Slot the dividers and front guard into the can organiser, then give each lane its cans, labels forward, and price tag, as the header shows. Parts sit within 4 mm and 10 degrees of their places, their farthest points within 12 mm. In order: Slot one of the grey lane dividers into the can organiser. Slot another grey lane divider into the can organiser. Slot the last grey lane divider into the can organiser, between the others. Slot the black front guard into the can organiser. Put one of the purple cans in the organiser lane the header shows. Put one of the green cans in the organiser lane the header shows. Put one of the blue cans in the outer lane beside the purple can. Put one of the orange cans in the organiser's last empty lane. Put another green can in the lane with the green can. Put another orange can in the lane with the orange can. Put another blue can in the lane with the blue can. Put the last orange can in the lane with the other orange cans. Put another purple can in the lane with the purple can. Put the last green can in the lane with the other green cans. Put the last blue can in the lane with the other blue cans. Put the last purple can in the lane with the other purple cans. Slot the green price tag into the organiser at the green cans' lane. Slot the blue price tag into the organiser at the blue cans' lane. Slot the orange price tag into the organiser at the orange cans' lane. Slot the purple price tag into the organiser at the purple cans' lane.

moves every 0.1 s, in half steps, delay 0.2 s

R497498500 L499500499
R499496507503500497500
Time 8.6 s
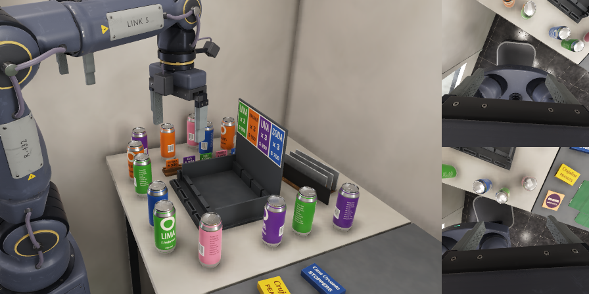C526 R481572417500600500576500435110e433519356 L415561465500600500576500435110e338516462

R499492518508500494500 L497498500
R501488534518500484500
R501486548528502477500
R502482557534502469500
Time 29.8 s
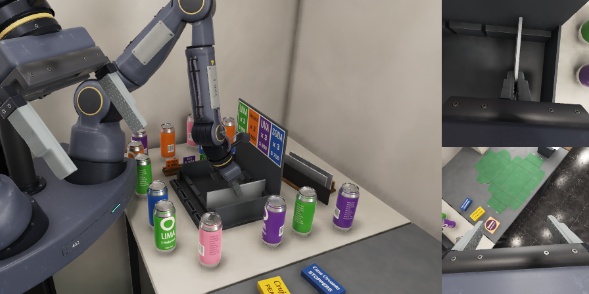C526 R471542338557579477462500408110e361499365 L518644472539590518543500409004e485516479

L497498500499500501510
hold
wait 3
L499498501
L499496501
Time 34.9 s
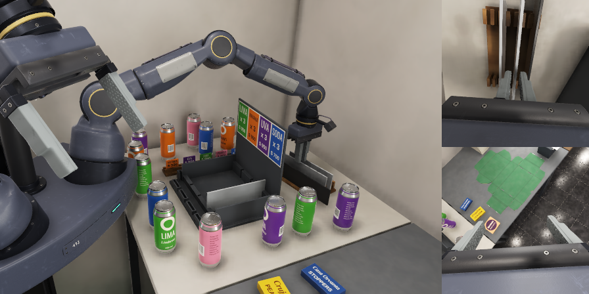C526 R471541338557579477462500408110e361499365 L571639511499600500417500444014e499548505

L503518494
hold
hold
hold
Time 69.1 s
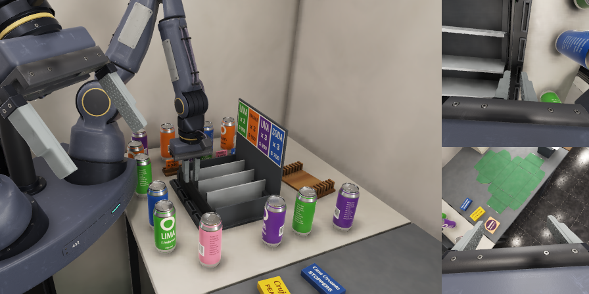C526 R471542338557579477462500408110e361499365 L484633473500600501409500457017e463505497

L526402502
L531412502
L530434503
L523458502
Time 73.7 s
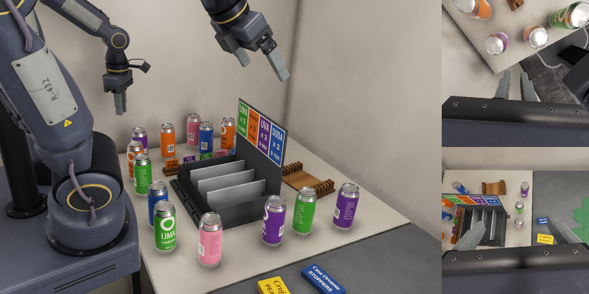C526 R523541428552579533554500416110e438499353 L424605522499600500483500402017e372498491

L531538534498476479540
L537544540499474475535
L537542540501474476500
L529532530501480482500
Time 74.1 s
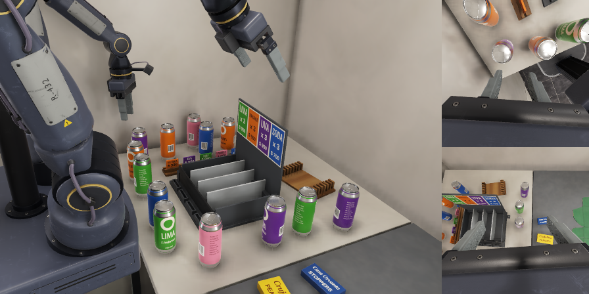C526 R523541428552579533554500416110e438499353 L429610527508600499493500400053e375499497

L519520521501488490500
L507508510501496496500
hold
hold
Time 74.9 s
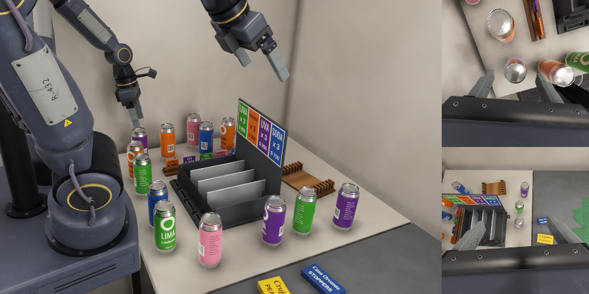C526 R523541428552579533554500416110e438499353 L435618534521598501507500400073e380501505

L500528497500504500500
L500548497
L499562499
L500556497
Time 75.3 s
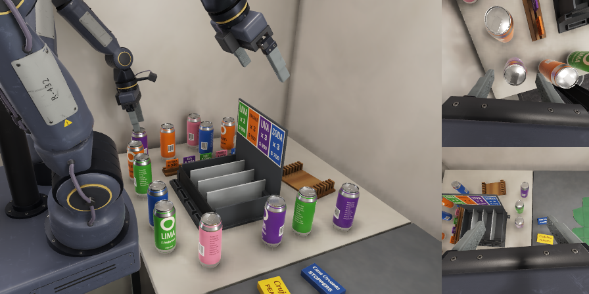C526 R523541428552579533554500416110e438499353 L435622534521598501505500400073e381502507

L499538499
L499518499
hold
hold
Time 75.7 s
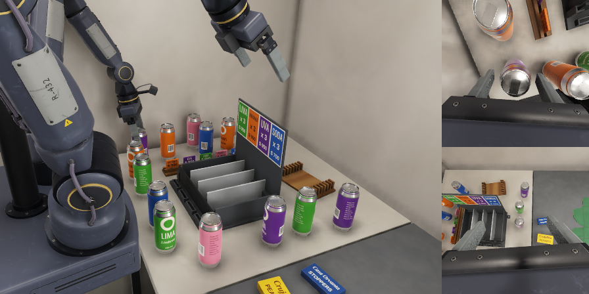C526 R524541428552579533554500416110e438499353 L435632534521598501505500400073e387507515

hold
L499500499500500500474
hold
hold
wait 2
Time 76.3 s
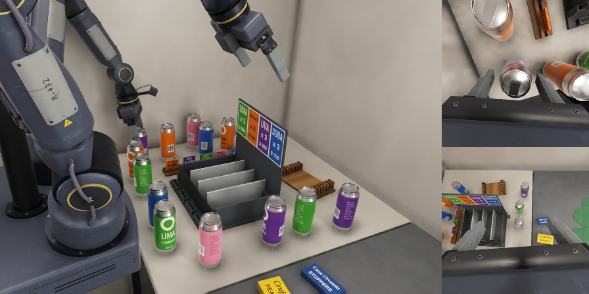C526 R524541428552579533554500416110e438499353 L435633534521598501505500400073e388507516

hold
hold
hold
L500490497500500500494
L500476497
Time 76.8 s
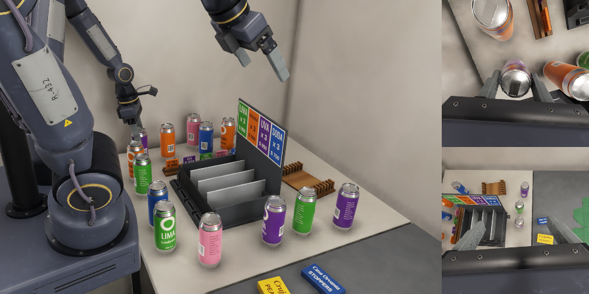C526 R523541428552579533554500416110e438499353 L435633534521598501505500400052e388507516

L510454493501498499500
L526434484501496499500
L550424470500492500500
L571432460500488500500
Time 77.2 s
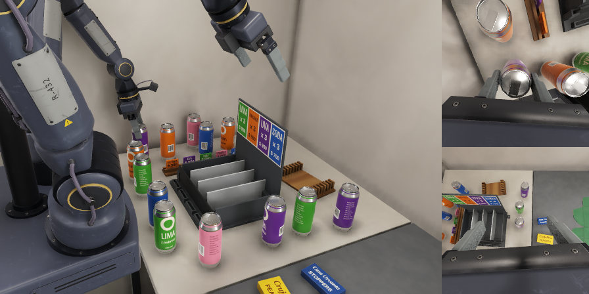C526 R523541428552579533554500416110e438499353 L436627533521598501506500400052e386505513

L583448452500486500500
L592458446499486499500
L592466446499486499500
L595470446501484499500
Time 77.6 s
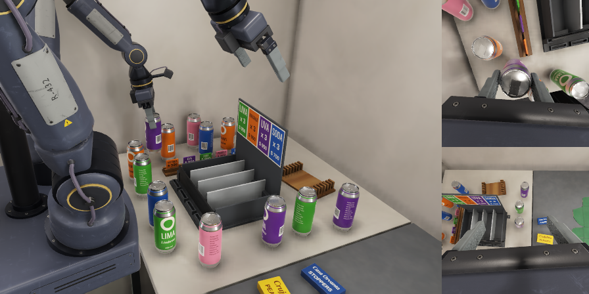C526 R524541428552579533553500416110e438499353 L451614524520598503514500401052e386501505

L596472445501482499500
L596474445499480499500
L596474445499480499500
L595474446500482500500
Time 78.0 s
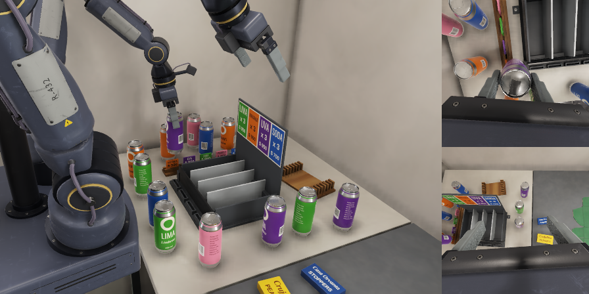C526 R524541428552579533553500416110e438499353 L471609513520598506526500403052e397502505

L596474445501482499500
L596474445501482499500
L592474446500484497500
L592474446499484499500
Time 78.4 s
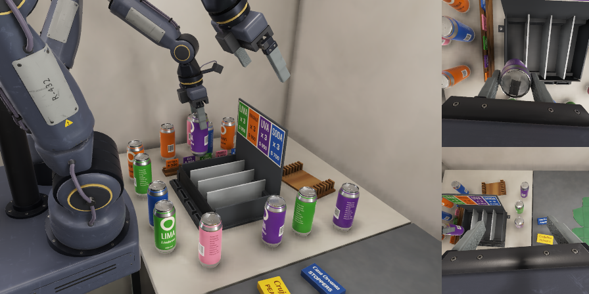C526 R524542428552579533553500416110e438499353 L491604502519598508539500408052e412503502

L596476445499486499500
L597480443500486500500
L586492449501488499500e574536471
L572508458500492497500e567538475
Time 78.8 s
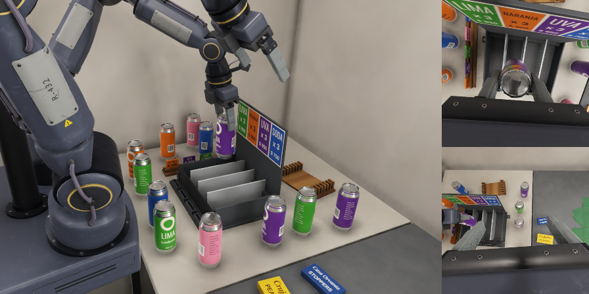C526 R524542427552579533553500416110e438499353 L511599491518598510548500412052e428508496

L547524473500494497500
L524532487
L506526497
L499510501
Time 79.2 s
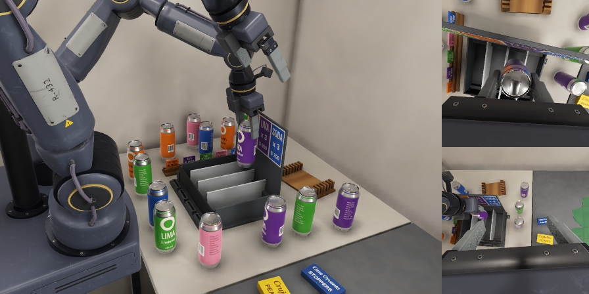C526 R524542427552579533554500416110e438499353 L524603483518598511554500416052e441515490

hold
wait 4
L494496500
hold
hold
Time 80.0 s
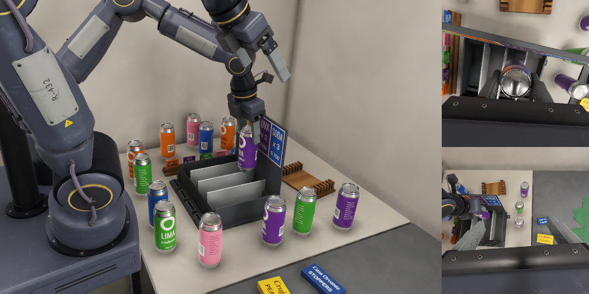C526 R524542427552579533554500416110e438499353 L525605483518598511554500416052e443516489

hold
L499508501
L500522503
L502542504
L504554504
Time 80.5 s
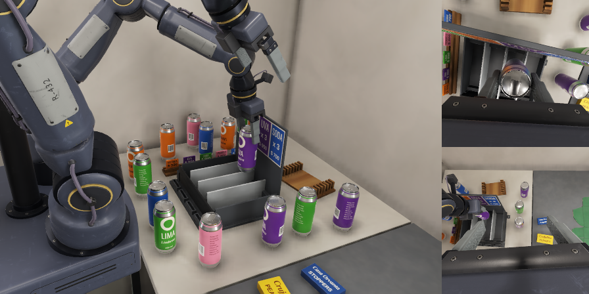C526 R524542427552579533554500416110e438499353 L524606483518598511554500416052e443516489

L504560504
L506556505
L502552504
L500544503
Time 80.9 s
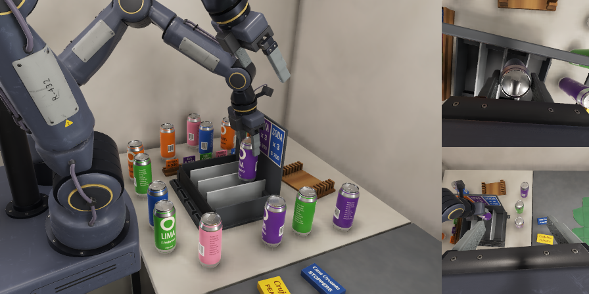C526 R524542427552579533554500416110e438499353 L526616484518598511554500416052e448521489

L497534500
L497528500
L497520500
L497512500
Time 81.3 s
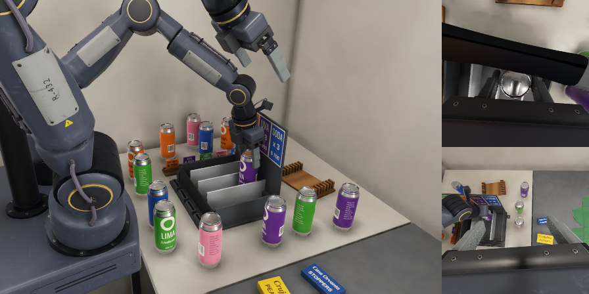C526 R524542427552579533554500416110e438499353 L526626485518598511554500416052e452525489

L497504500
hold
hold
hold
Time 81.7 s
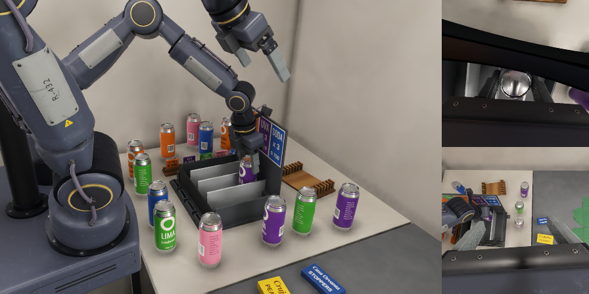C526 R524542427552579533554500416110e438499353 L526630484518598511554500416052e453527489

Re490496513
Re481494520 L499498499
Re480494525
Re481494523
hold
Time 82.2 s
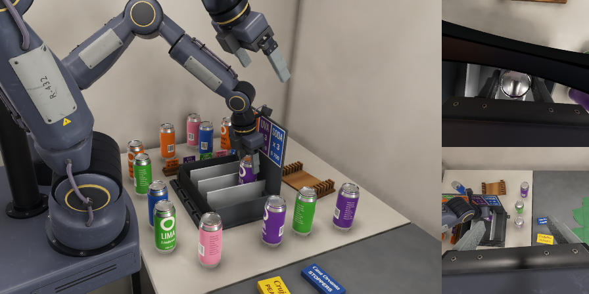C526 R524542427552579533553500415110e436499355 L526630484518598511554500416052e453527489

Re492498512
hold
hold
hold
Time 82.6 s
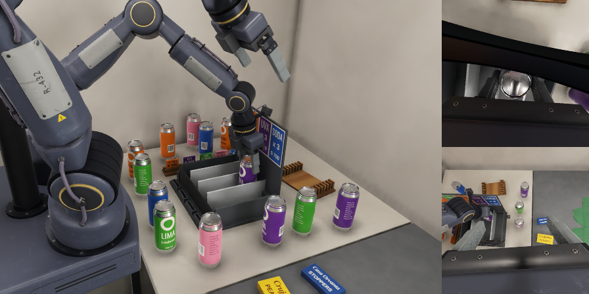C526 R524542427552579533554500416110e433498358 L526630484518598511554500416052e453527489

hold
Re495498509
Re485496522
Re477494533
Re476494535
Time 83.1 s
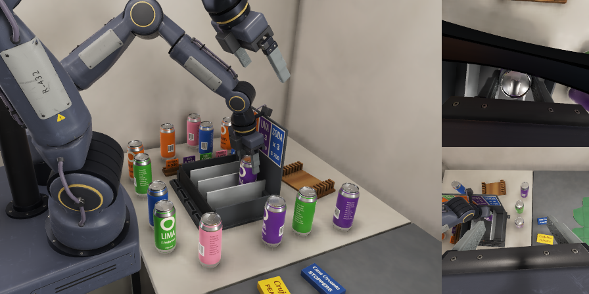C526 R524542427552579533554500416110e432498359 L526630484518598511554500416052e453527489

Re474496539
Re476496540
Re481498535
hold
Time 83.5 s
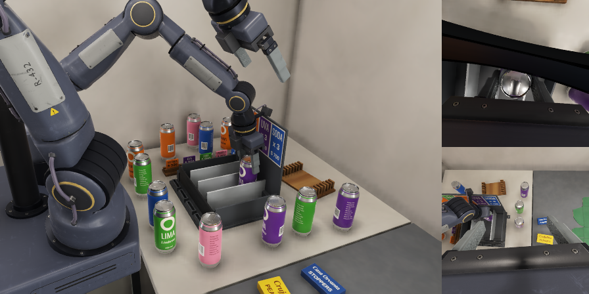C526 R524542427552579533553500415110e427497366 L526630484518598511554500416052e453527489

hold
hold
R499498499500500500463 L499498501500500500521
hold
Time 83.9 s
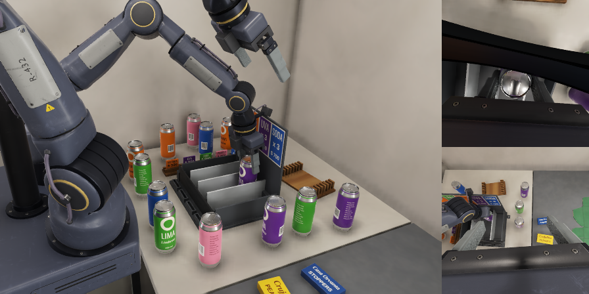C526 R524542427552579533554500416110e424497370 L526630484518598511554500416052e453527489

hold
L497498500
hold
hold
hold
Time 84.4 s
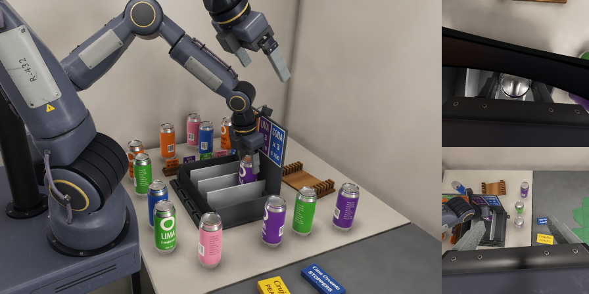C526 R524541427552579533554500416110e425496370 L526630485518598511554500416052e453527489

hold
hold
hold
R492502500500498500500 L499494499
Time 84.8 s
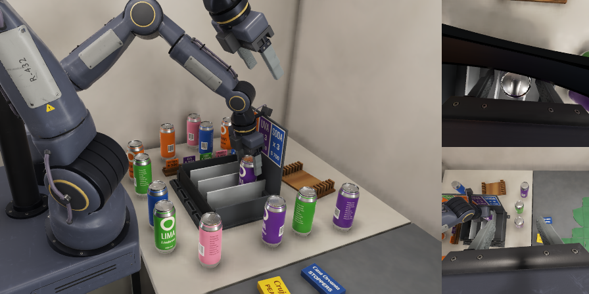C526 R524541427552579533554500416073e425496370 L526630485518598511554500416073e453527489

R482512502501492499500 L499478499
R466526504503480497500 L499456499
R449544507504462496500 L497428500
R437554509504448496500 L497408500
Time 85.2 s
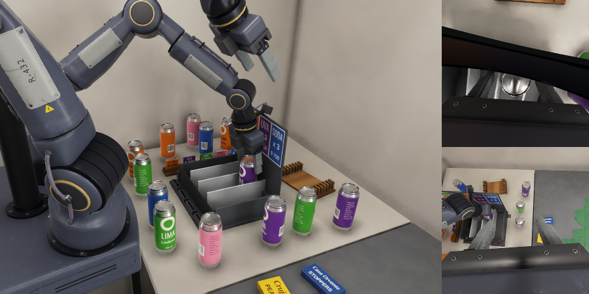C526 R522543428551578535557500418073e424497369 L527627485518598511554500416073e453526489

R432560508505438494500 L497392503
R434558509505436494500 L497388509
R437554509507434496500e528512447 L499388518
R439552509508434497500e538508459 L498392528
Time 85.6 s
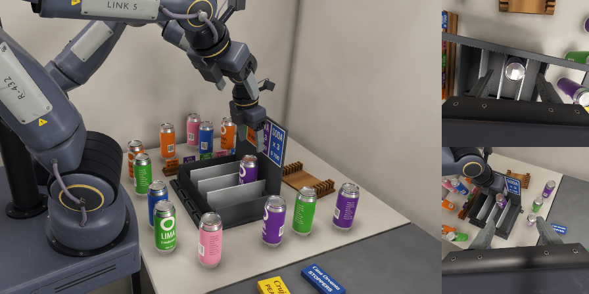C526 R510555429536575555583500445073e422501357 L526608485518598511554500416073e446519489

R442550506508432497500e550502470 L497400541
R444550504508432497500e559498484 L497418552
R445548503507432498500 L496442568
R448548503508434500500 L498468581
